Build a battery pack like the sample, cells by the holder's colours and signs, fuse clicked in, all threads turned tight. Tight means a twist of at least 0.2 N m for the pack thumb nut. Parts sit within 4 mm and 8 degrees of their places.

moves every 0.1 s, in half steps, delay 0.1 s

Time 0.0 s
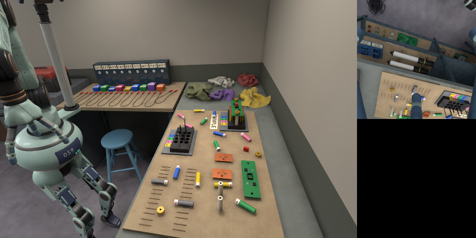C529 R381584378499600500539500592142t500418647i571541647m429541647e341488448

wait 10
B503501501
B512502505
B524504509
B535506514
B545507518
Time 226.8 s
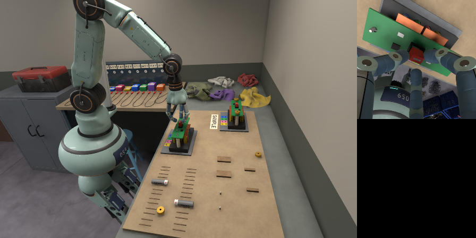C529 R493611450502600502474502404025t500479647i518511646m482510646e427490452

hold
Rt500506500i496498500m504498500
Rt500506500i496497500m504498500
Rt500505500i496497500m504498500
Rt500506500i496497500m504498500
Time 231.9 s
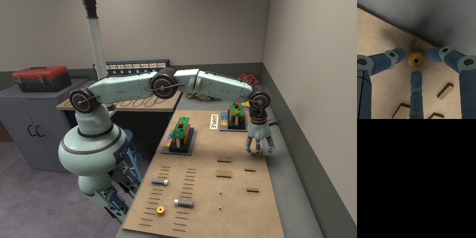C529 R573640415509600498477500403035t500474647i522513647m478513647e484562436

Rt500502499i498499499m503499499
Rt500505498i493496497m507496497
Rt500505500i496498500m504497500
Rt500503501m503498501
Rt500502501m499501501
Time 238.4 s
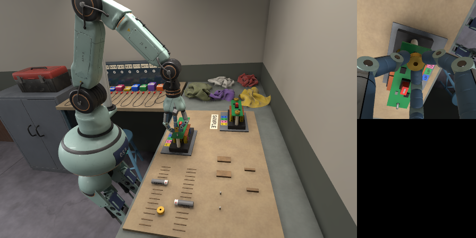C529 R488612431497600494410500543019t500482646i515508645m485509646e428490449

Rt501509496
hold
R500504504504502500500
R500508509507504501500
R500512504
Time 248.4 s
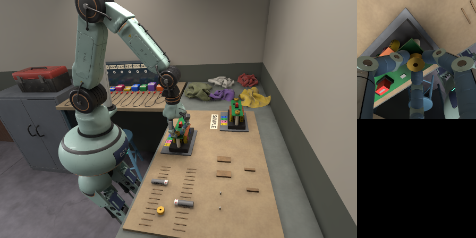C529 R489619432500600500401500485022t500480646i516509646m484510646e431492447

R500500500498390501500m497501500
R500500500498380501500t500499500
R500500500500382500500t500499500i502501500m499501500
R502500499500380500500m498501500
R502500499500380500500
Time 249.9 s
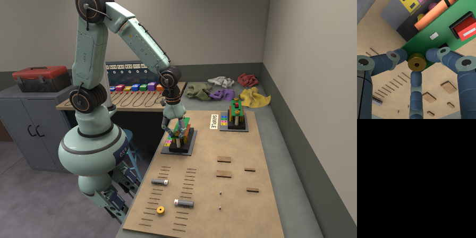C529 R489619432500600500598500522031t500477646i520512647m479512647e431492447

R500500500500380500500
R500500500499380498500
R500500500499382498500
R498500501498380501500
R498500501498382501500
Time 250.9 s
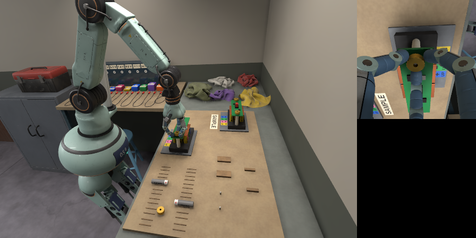C529 R489619432500600500423500563023t500480647i517509647m482510647e431492447

R500500500498474501500t500505498i495497497m506497497
Rt500508497i491494495m510495495
Rt500510494i488491492m513493492
R500500500502508499500t500510495i489492493
R500498500502550499500i489492494m512493494
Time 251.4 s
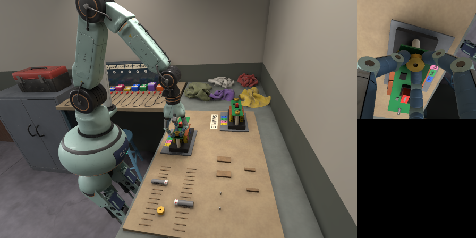C529 R489619432500600500411500546018t500482647i514509646m485509646e431492447

R500498500500596500500m511493494
R500498500500614500500t500508496i490494495m509493495
R500498500500618500500t500509496i489493494m510492494
R500498500503620501500
R502498499503622501500
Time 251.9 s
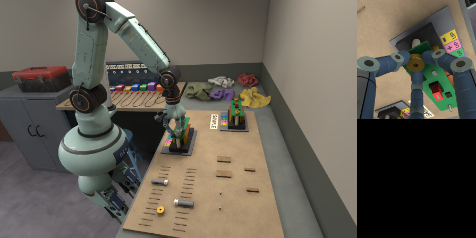C529 R489619432500600500482500598018t500482646i515508646m486509646e431492447

R502498499500620500500
R500498500500618500500
R499498498502618499500
R499498498502620499500
R499498498501620502500m509491494
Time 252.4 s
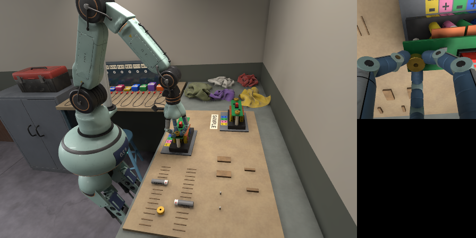C529 R489619432500600500581500558018t500482646i515508646m486510646e431492447

R499498498501618502500
R499498498502620499500
R497498499502620499500
R497498499500618500500
R497498499501618502500
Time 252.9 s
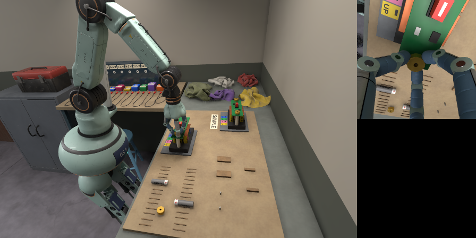C529 R489619432500600500588500452018t500482646i515508646m486509646e431492447

R497498499503620501500i488494494m508490495
R497498499502620499500
R498498501500620500500
R498498501500620500500
R498498501500618500500
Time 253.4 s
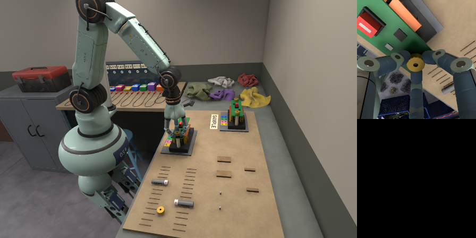C529 R489619432500600500484500401018t500482646i514509646m485508646e431492447

R498498501501618502500
R498498501503620501500
R498498501502620499500t500507497i492495496m507493496
R498498501500620500500t500503499i497498499m502498499
R499498503500604500500t500499500i501501500m499501500
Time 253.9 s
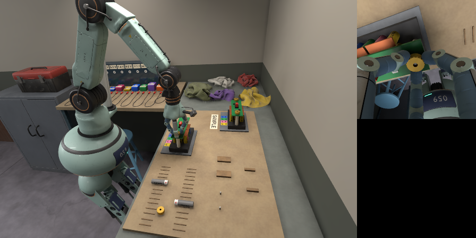C529 R489619432500600500408500462019t500481647i515508646m485508646e431492447

R501500502500518500500t500497500i503502500m497502500
R500500500500430500500t500495500i504503500m495502500
R500500500498390501500
R502500499497382499500t500498500
R502500499500382500500i502501500
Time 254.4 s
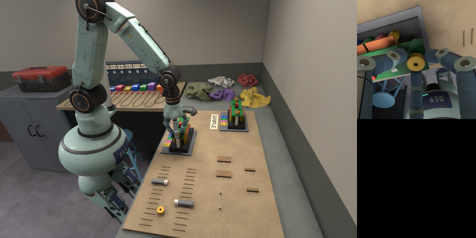C529 R489619432500600500422500437029t500476647i519511647m481511647e431492447

R499500498500382500500m499501500
R499500498500380500500
R500500500500380500500
R501500502500380500500
R501500502499382498500
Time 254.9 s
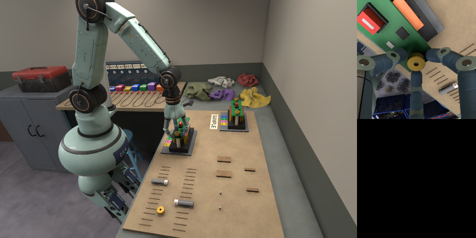C529 R489619432500600500522500403031t500476647i520512647m479512647e431492447

R502500499497382499500
R500500500498382501500
R500500500500380500500
R500500500500380500500
R500500500498380501500
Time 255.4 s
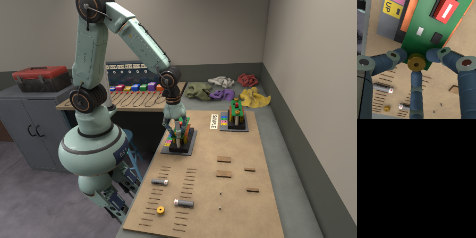C529 R489619432500600500599500488031t500476647i520512647m479512647e431492447

R501500502498380501500
R501500502499382498500
R500500500499382498500
R498500501498382501500
R498500501498380501500
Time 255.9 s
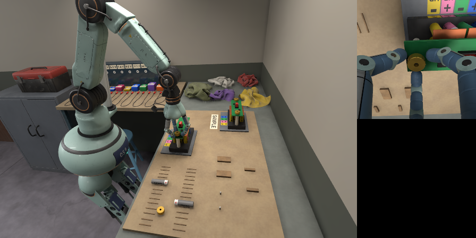C529 R489619432500600500563500578031t500476647i520512647m479512647e431492447

R500500500500380500500
R500500500500382500500
R500500500498382501500
R500500500497380499500t500506500i496497500m504497500
R500500500499382498500
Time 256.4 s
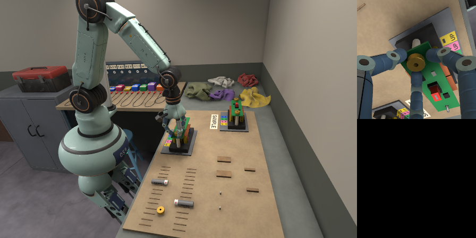C529 R489619432500600500457500590031t500476647i520512647m479512647e431492447

R497500499500388500500t500506500i496497500m504497500
R499500498500430500500t500505500i495497500m505497500
R500500500t500503499i497499499m503499499
Rt500506497i494497497m507497497
Rt500509495i490494494m511494494
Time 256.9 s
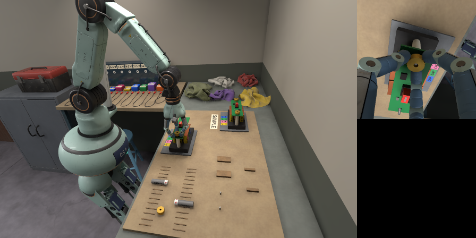C529 R489619432500600500411500546020t500482648i516509647m484509647e431492447

R498500501500508500500t500511494i489494493m512493493
R499500503500550500500t500510495i489494494
R499498503500594500500i490495495
R501498502501614502500i489496495m510493494
R501498502503618501500
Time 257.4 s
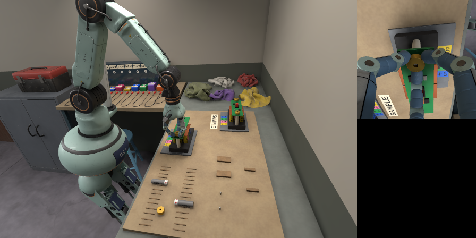C529 R489619432500600500442500581018t500482646i515507646m485509646e431492447

R501498502502620499500
R501498502500620500500
R501498502501620502500
R500498500501618502500
R500498500500618500500
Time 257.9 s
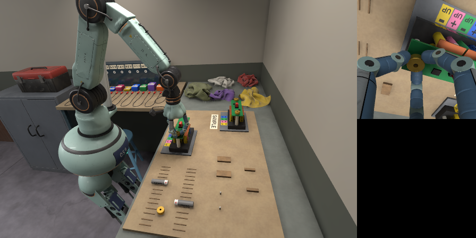C529 R489619432500600500549500587018t500482646i515508646m485509646e431492447

R500498500502618499500
R502498499502620499500i489496495m510491494
R502498499500620500500
R500498500500620500500
R499498498502618499500
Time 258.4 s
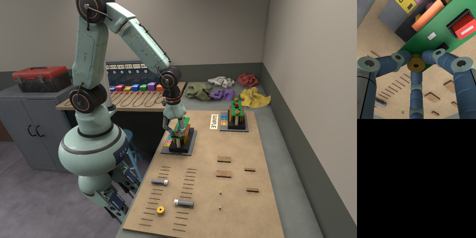C529 R489619432500600500600500495018t500483646i515508646m485509646e431492447

R499498498502620499500
R499498498500620500500
R499498498501620502500
R497498499503618501500
R497498499502620499500
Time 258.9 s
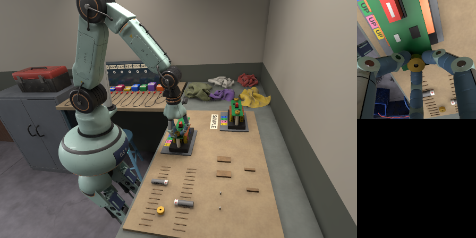C529 R489619432500600500539500408018t500483646i515508646m485509646e432492447

R497498499500620500500
R497498499500618500500
R496498500500618500500
R496498502500620500500
R496498502501622502500t500507497i491497496m507493496
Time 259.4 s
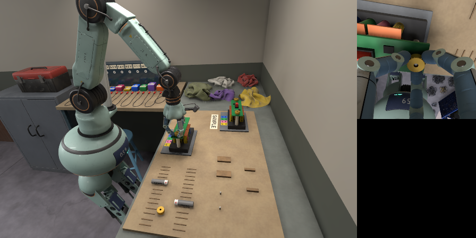C529 R489619432500600500426500433018t500483646i515508646m485509646e431492447

R496498502503618501500t500502499i497499499m502498499
R498498501502604499500t500499500i501501500m499501500
R498498501500520500500t500497500i503502500m497502500
R498500501498430501500t500496500i503503500m496502500
R500500500498388501500
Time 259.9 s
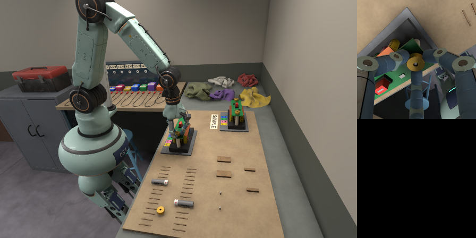C529 R489619432500600500406500466025t500479647i518510646m482510646e431492447

R500500500500382500500
R500500500500380500500t500499500i501501500
R500500500499382498500i501501500m499500500
R502500499499382498500t500499500i501501500
R502500499500380500500
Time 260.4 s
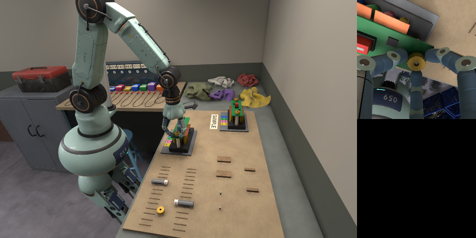C529 R489619432500600500478500403029t500477647i520511646m480511646e431492447

R500500500498380501500m499501500
R500500500498380501500
R501500502500380500500
R501500502500382500500
R500500500500382500500
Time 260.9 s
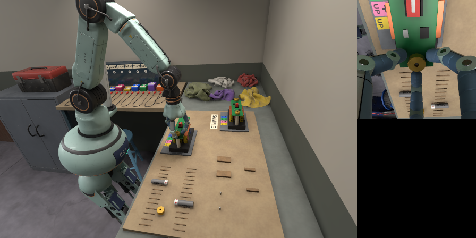C529 R489619432500600500578500438031t500476647i520512646m479512646e431492447

R500500500500380500500
R500500500499380498500
R500500500497382499500
R500500500498382501500
R501500502498380501500
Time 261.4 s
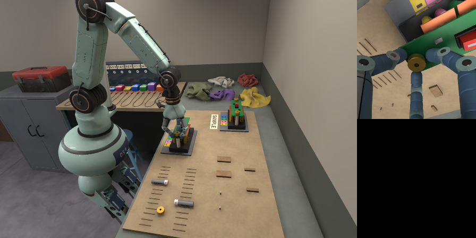C529 R489619432500600500590500543031t500476647i520512646m479512646e431492447

R500500500500380500500
R498500501500380500500
R498500501500380500500
R500500500497380499500
R500500500497382499500
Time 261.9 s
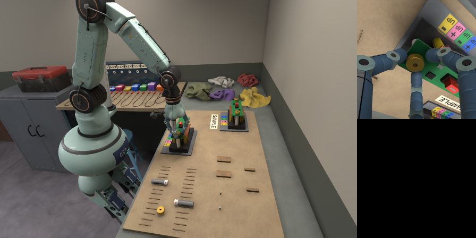C529 R489619432500600500500500600031t500476647i520512646m479512646e431492447

R500500500500382500500t500505500i496498500m504498500
R500500500500380500500
R499502498500388500500t500505500i496498500m504498500
R500502500500430500500t500505500i496498500m504497500
R500500500500476500500t500501500i496498500m504497500
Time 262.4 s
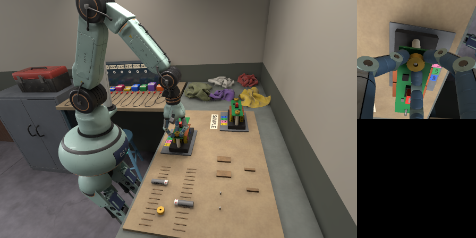C529 R489619432500600500413499550023t500480647i517510646m483510646e431492447

Rt500502499i499499500m502499500
Rt500505497i496497497m504498497
R499502503500508500500t500510496i491494495m509495495
R499502503500546500500t500515493i485491491m514492491
R498500501500588500500t500516493i484491491m516491491
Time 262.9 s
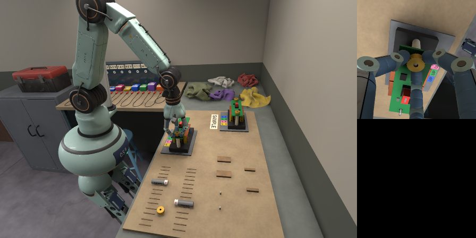C529 R489619432500600500414500551019t500481647i515508646m485509646e431492447

R498500501500606500500t500515493i483492491
R501500502500610500500i483493491m514490492
R501500502502612499500
R501500502502610499500
R500500500503610501500
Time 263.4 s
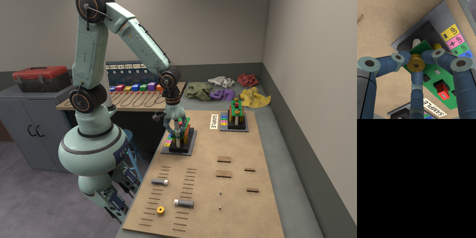C529 R489619432501600500506500600018t500483646i515507646m486509646e431492447

R500498500503610501500
R500500500501608502500
R500500500500608500500m514489491
R500500500500610500500
R499500503502610499500
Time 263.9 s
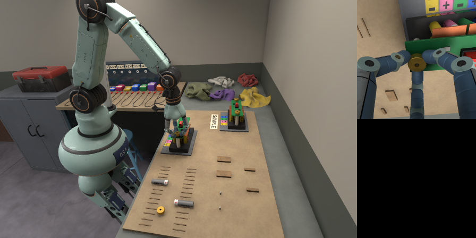C529 R489619432500600499583500556019t500481647i517509646m487509645e432492447

R497500504500472500500i480490489m512492492
hold
Rt500512494i483484489m513499494
R499500503i487482490m515501493
Ri488481490m516502493
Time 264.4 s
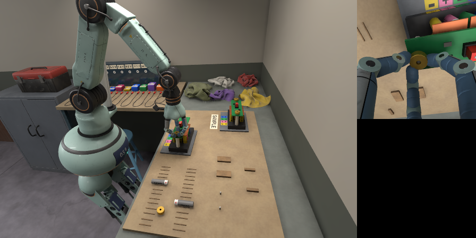C529 R489619431500600499582500558016t500484646i513515646m488500642e431492447

R500500504500504500500i487480490m517502493
R499500507501516502500
R497500508503528501500t499513493m518503492
R497500508503532501500
R496500509501532502500
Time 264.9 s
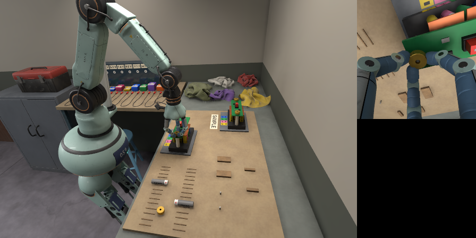C529 R489619431500600500589500545016t500482646i515512646m489500642e432492447

R497502508500530500500
R497502508500530500500t499515493i484483489m517503492
R497500508500532500500
R497500508500532500500
R499502507500530500500t499514493i483486489m518499491
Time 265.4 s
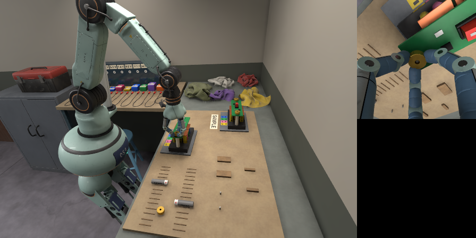C529 R489619431500600500599500514016t500483646i518509647m489505643e431492447

R500502509501532502500
R500500509503532501500t499513494i481488489m518497490
R502502508502530499500t499513494m517497491
R502502508500530500500
R502500508500532500500t499513494i481489489
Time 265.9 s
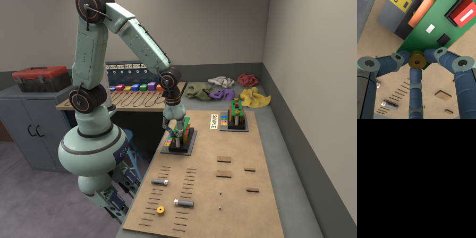C529 R489619431500600500599500487016t500483646i518509647m489505643e432492447

R502502508500532500500t499513494m516497491
R502502508500532500500t499513494i481489489
R504500507500532500500t499513494i481489489
R504500507500532500500t499513494i481490489m517496490
R505502506502530499500t498513494m518496490
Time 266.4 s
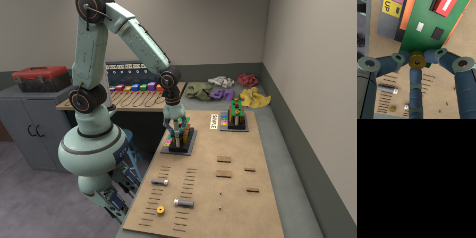C529 R488619432499600500591500458017t500483646i517510647m488505643e432492447

R505500506502530499500t498512494
R505500506500532500500t498512495m517496491
R505500506500532500500t498512495i481490490
R507500505499532498500t498512495
R506500504499532498500t498512495
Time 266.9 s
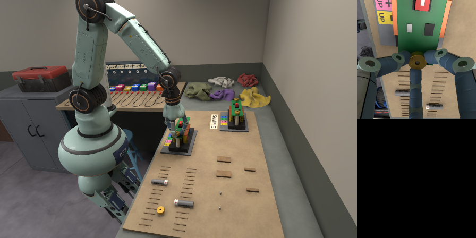C529 R488619432499600500575501434017t500483646i516511647m488505643e432492447

R506500504500532500500t498512494i481490490m518495490
R506502504502532499500t498512494m519494489
R506502504501532497500t498511495i480491490
R508500503499532498500t498511495m518495490
R508500503500532500500t498511495m518494490
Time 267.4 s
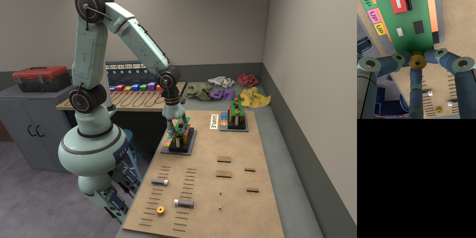C529 R488619432500600500549500413017t500483646i517510647m489506643e431492447

R508502503500528500500t498511495
R508502503500520500500t498511495i479493490m517493490
R508500503500514500500t498511495
R509502500499512498500t498511495m517492490
R509502500499512498500t498511495i479494490
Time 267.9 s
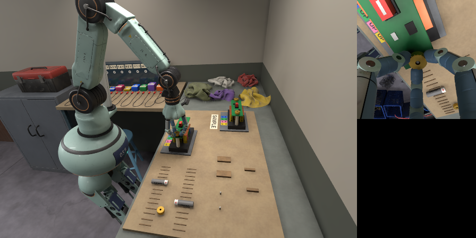C529 R488619432499600500533500405017t500483646i518510647m489507643e431492447

R507502501500510500500t498511495m517491489
R509502500500510500500t498511495i478495490
R509502500501512497500t498510495
R507502501501512497500t498510495i478496490
R509502500500512500500t499510495
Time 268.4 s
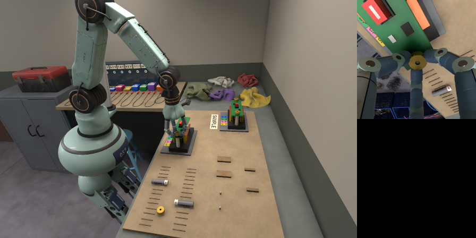C529 R488619432500600500524500403017t500483646i518510647m489507643e431492447

R509502500500510500500t499510495i478497490m516490489
R503500501500498500500t499510495
Rt499510495i478498490m516489489
Rt499510496m517488488
Rt499510496
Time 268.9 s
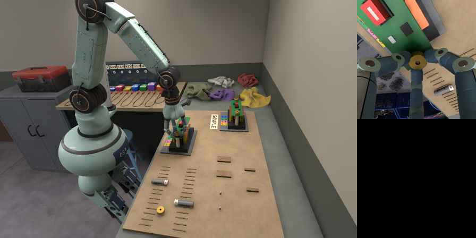C529 R488619432499600500522501402017t500483646i518510647m489507643e431492447

Rt499510496m516489489
R500500500t499510495m516489488
Rt499510495
Rt499510496m518488487
Rt499510496m517488488
Rt499508496i481496492m514490490
Rt500504498i492499497m506496496
Rt500499500i501500500m499500500
Rt500497500i502502500m498501500
Rt500495500i503503500m496502500
Rt500493500i503503500m493504502
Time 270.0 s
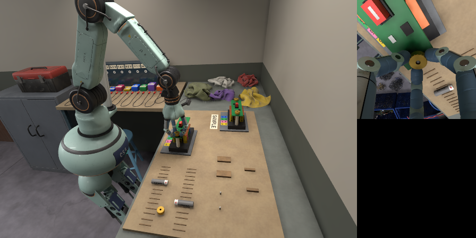C529 R488619432500600500522500402022t500481647i520511647m487508643e431492447

Rm491505503
Rt500497500i502501500m494503503
hold
R502490499i501500499
R501478497t500499500m499501500
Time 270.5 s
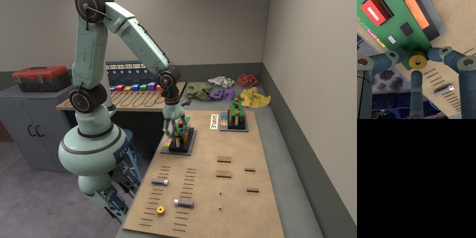C529 R488619432500600500522500402034t500475647i523513647m479512646e431492447

R496468475
R490464445500502500500i499500500
R483474408500504500500m499500500
R479490381500506500500
R475504369498506501500
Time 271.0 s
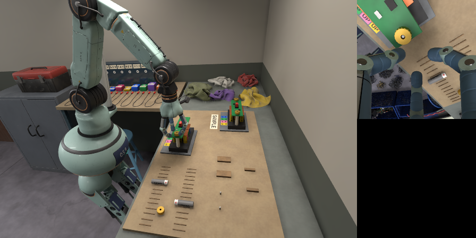C529 R486612421500600501520501402035t500474647i522513646m478513646e426490445

R476512367
R476518367497504499500
R474524366497506499500
R475532369498506501500
R476540371498504501500
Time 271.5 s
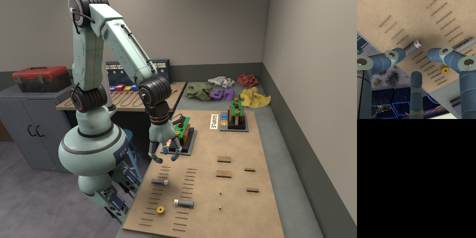C529 R479615385501600501515501401035t500474647i522513646m478513646e431495430

R478554379498504501500
R481564395497504499500
R488564430497504499500
R495556467
R499542489
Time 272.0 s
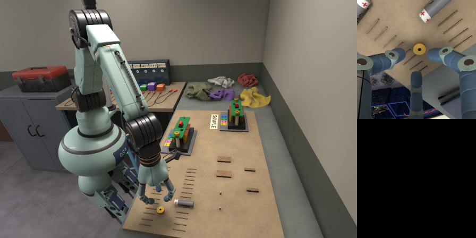C529 R473629356500600501511501401035t500474647i522513646m478513646e437508410

R499524498
R500512500498500501500
hold
hold
hold
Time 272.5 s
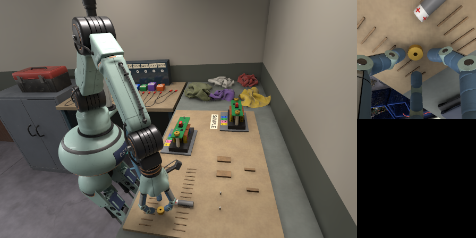C529 R473635355500600500511500401035t500474647i522513646m478513646e439512407

R499522503
R499540503
R501534502
R503518501t500506500i496497500m505497500
Rt500503500i499499500m501499500
